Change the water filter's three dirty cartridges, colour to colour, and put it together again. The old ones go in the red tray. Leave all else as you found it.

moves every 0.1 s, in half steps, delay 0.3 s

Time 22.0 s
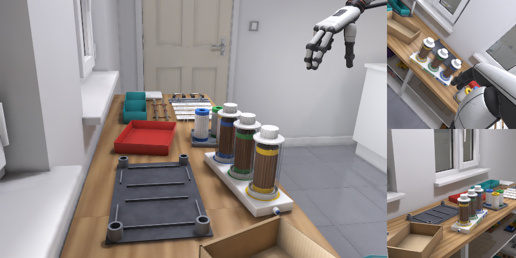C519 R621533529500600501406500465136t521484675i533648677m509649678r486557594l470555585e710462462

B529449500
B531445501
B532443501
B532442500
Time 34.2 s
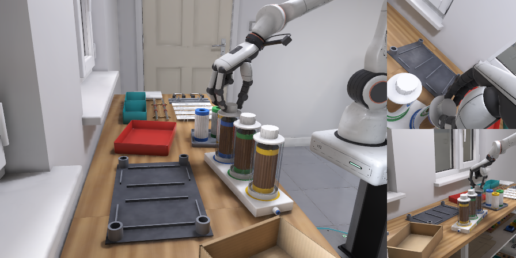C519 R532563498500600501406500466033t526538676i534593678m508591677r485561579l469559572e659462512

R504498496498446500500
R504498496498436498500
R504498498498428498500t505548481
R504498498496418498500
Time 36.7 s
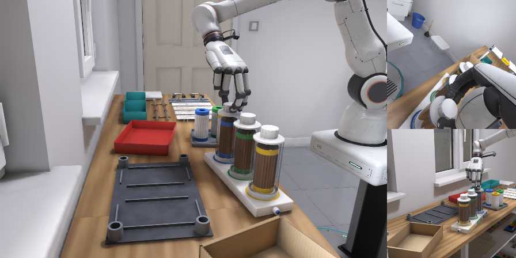C519 R532563497500600500546500411049t525530676i534602678m508600677r486558582l469558574e611471516

R504498502500592502500t499500501r500500503
R504498500500600504500r500500503l500500503
R504496500500598504500r500500503
R502496500500592504500l500501502
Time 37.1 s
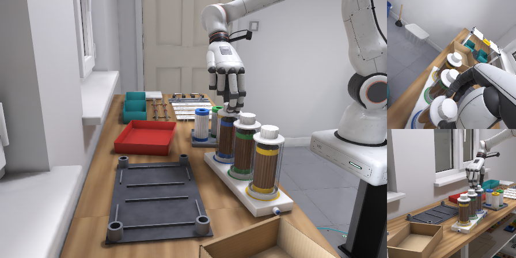C519 R531563497502600500508500400057t522527676i533605678m509605677r486557590l470555581e618468516

R502498500500580504500
R502498500500572504500r500500501
R502498500500564504500
R502498502502552504500
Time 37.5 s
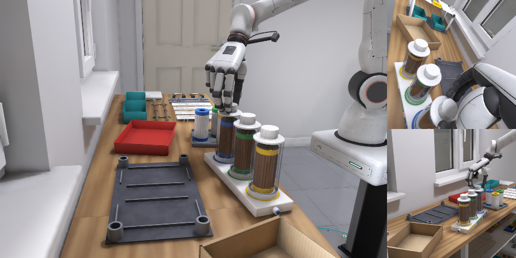C519 R532563497502600500441501419056t522527677i533605678m509605677r486557593l469555584e639462514

R502498500502544504500
R500498500502540502500
R500498500502540502500
R500498500502538502500
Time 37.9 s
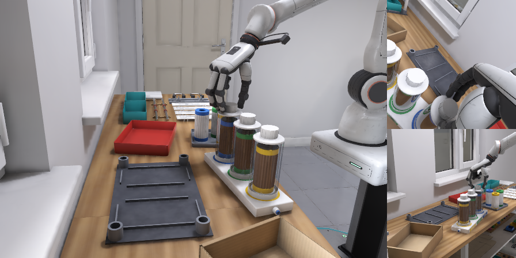C519 R532563498501600499412501452056t522527677i533605678m509605677r486557594l469555584e653462512

R502498500502536502500
R502498500502536500500
R502498500502538500500
R500498502502538502500
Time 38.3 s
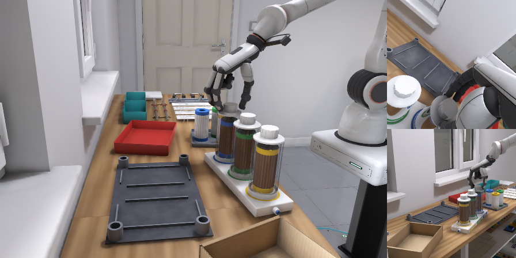C519 R532563497500600499402500479056t522527677i533605678m509605677r486557594l469555584e659462512

R500498502502536502500
R500498500502538500500
R500498500502544500500
R498498500502548500500
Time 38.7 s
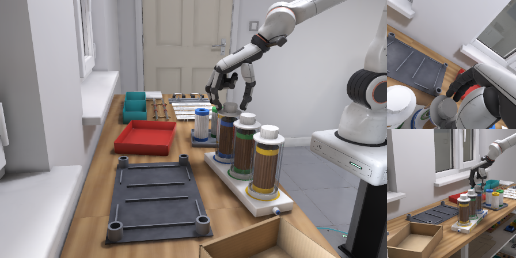C519 R532563497500600499400500507056t522527677i533605678m509605677r486557594l469555584e661462513

R498498500502550500500
R500500502502556500500
R500500502502574500500
R500500500502592498500
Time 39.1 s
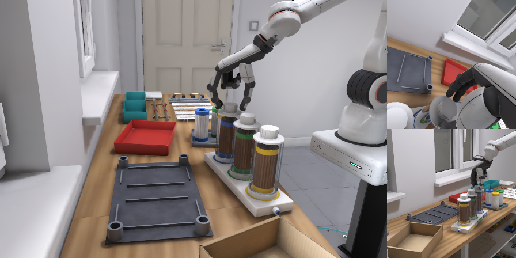C519 R532563497500600499408500540056t522527677i533605678m509605677r486557594l469555584e659462514

R500500498502602498500
R502500498502604498500
R502500498502604498500
R502500498500604496500
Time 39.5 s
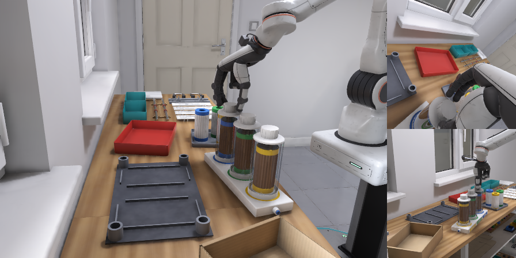C519 R532562497499600499447500585056t522527677i533605678m509605677r486557594l469555584e647462510

R502502500498604496500
R502502500498604496500
R500502500500604496500
R500502498498602496500
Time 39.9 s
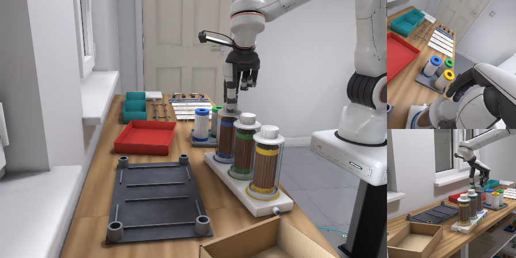C519 R532562497498600500522500598056t522527677i533605678m509605677r486557594l469555584e625466501

R502502498498588498500
R502502500498566498500
R504500500496538498500
hold
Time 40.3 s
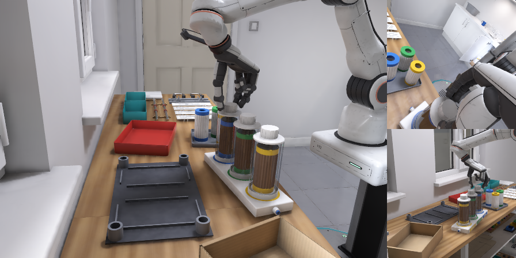C519 R531562497499600501583500555056t522527677i533605678m509605677r486557594l469555584e606475499

R502498500
hold
Rt500504500i500496500m500497501
R502500502t500510500i500491500m500492501
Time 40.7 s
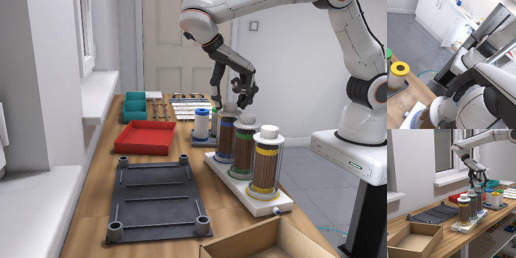C519 R532563497500600500594500534056t522527677i533605678m509605677r486557594l469555584e602477502

R502502502500498500500t500513500i500488500m500488500
R502502500t500507500i500493500m500492500
R502500500500498500500t501511497i500495499m500495498r500501498l501500499
R502500500500498500500t502529491i498487496m500489495r500500496l501501496
R502500500500492500500t504545482i497479492m499481491r500500496
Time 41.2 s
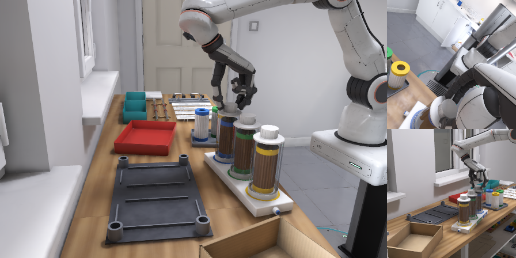C519 R532563497500600500594500534044t522534677i533598678m509600678r486557594l469555584e602477502

R504498502500470500500t504545482i497478492m499480491r500500496l501501496
R504498502500444500500t504547481i497475492m499478491r500500496l501501497
R504498502500422500500r500501496l501501497
R504498502500410500500r500501496l500501497
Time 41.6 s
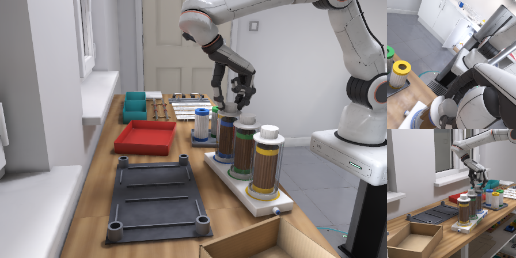C519 R532563497500600500593500538035t522539676i533595678m509595677r486557590l470556581e602477501

R504498504500404500500r500501496l500501497
R504498504502402500500t504546482r500501496l500501497
R504498504502402502500t504545483i497477493m500479492r500501496l500501497
R502498504500402502500t503544483i497478493m500480492l500501497
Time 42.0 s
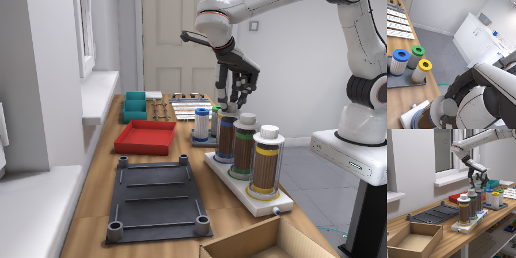C519 R532563497500600499561500579034t522539676i534594678m508594677r486558585l470558577e611472499

R503500506500402500500t503542484m500481493r499502498
R503500506502402500500t503540485i497480494m500482493
R503500506500402502500t503539486r499502499
R503502506500404502500i497481494m500483493
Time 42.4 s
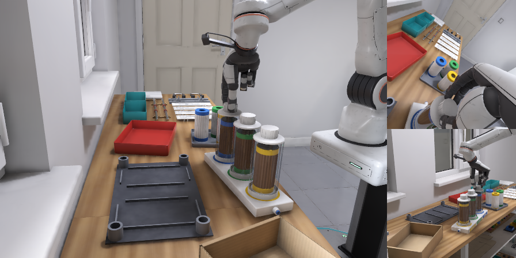C519 R532563497500600499492501600034t522539676i534594678m508594677r486559581l469559573e630465503

R501502506500416502500t503538486
R500502504500426502500t503538487m499484494
R502504504498434500500
R502504504498448500500t503541485i497480494m499483493
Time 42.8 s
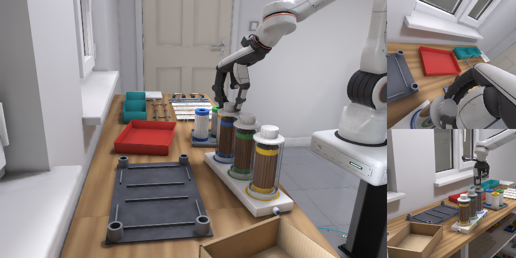C519 R532563497501600500428501569034t522538676i534594678m509594677r485561580l469559572e650462511

R500504504498460502500
R500504504498462502500
R500504502500462500500
R500504502500462500500
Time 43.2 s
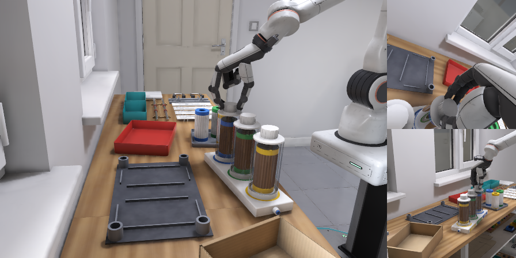C519 R532563497501600500404501527034t522538676i534594678m508594677r485561579l469559572e659462514

R500504502498462500500
R500504502498464500500
R500504502498464500500
R500504502498464500500
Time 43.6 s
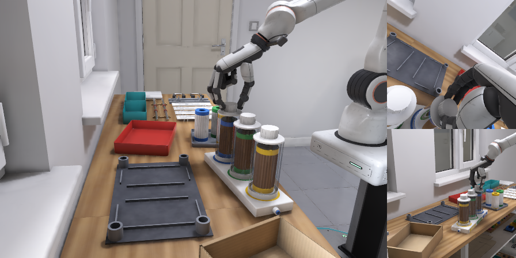C519 R532563497500600501400500499034t522538676i535594678m508594677r485561579l469559572e661462513

R500504500498462500500
R500504500500458500500
R500504500498454500500
R500504500498452500500
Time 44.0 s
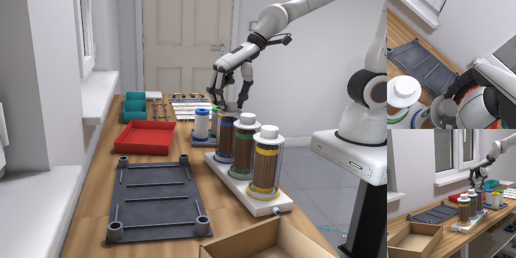C519 R532563497500600500404500473034t522538676i535594678m509594677r485561579l469559572e659462512

R498502500498450500500
R500502500498440498500
R500502500498430498500
R498502500498420498500
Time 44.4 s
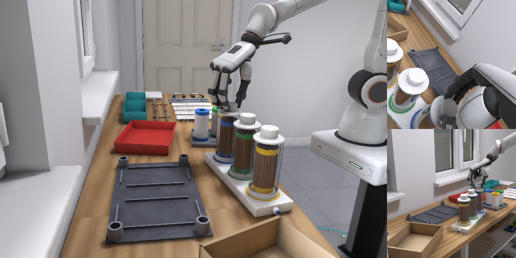C519 R532563497499600501418500443034t521539676i535594678m508594677r485561579l469559572e653462512

R500502500498410498500
R500502500498406498500
R500500498498404498500
R500500498500410498500
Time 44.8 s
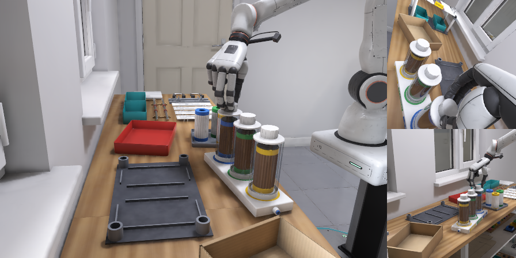C519 R532563498499600501457500410034t521538676i535593678m508594677r485561579l469559572e638463514

R500500498500424496500
R500500498500446496500
R500500498500472496500
Rt505541485i496479493
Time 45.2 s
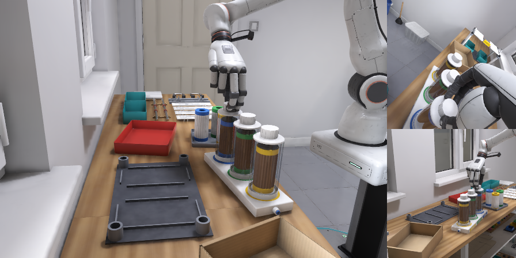C519 R532563498498600500525501403034t521538676i535593678m508594677r485561579l469559572e618468516

hold
hold
R502498500t502523494i498488497m500490497
R502496500498502500500t500502500i500499500m500499500
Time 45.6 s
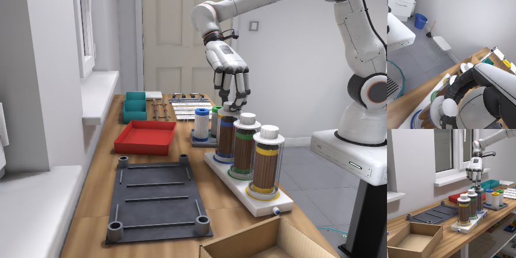C519 R532563498500600500549500413034t522539676i534594678m508594677r485561579l469559572e611471516

Rt500499500i500501500m500501500
R502496500500502500500t500499500i500501500m500501500
R500496500500504500500t500499499i500502499m500502499
R502498500500508500500t500499500i500502500m500502500
R502498500500530500500t500493500i500508500m500508500r500498503l500499502
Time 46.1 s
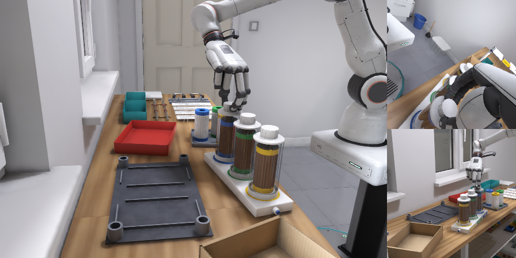C519 R532563497500600500548500412038t522536677i534595678m508596678r485561579l469559572e611471516

R502498500500556500500t500491500i499509500m500508500r500497509l501497508
R504498502500580502500t500494500i499506500r500499507l501498505
R504498502500596502500m500502500r500499504l501497505
R504498502500600504500r500500503l501498504
